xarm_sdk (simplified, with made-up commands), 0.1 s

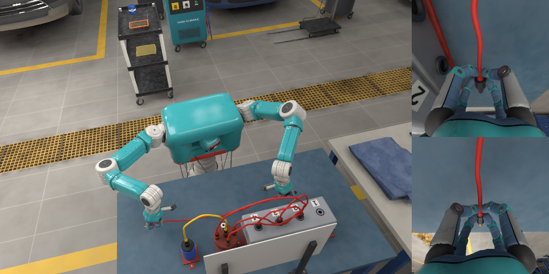R 509 -361 62, 2 -15 -99, 68 -73 12, 11, tips 0 -9 121, 10 0 121, 0 15 122, -15 0 122. L 555 248 63, 2 19 -98, -76 -64 -14, 14, tips 0 9 120, 9 0 120, 0 -19 123, -19 0 122. Base. Camera 1148 -230 1213, -68 15 -72, 28 96 -6
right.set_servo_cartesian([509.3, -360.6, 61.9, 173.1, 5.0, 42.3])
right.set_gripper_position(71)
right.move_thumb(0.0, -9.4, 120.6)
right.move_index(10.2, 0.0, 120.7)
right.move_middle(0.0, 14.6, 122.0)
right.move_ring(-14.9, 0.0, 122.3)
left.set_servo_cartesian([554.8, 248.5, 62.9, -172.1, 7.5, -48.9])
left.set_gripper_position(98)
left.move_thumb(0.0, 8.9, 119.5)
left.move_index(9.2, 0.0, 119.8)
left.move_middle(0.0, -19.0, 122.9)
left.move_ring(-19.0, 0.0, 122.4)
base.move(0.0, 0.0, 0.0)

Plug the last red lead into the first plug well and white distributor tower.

right.set_servo_cartesian([509.7, -356.8, 72.3, 173.5, 3.0, 40.8])
right.set_gripper_position(0)
right.move_thumb(0.0, 16.0, 101.0)
right.move_index(-25.2, 0.0, 88.2)
right.move_middle(0.0, -24.6, 86.8)
right.move_ring(25.4, 0.0, 86.9)
left.set_servo_cartesian([556.2, 251.3, 73.3, -172.2, 5.3, -47.9])
left.set_gripper_position(4)
left.move_thumb(0.0, -23.2, 87.5)
left.move_index(-30.6, 0.0, 68.5)
left.move_middle(0.0, 31.4, 63.4)
left.move_ring(30.8, 0.0, 64.8)
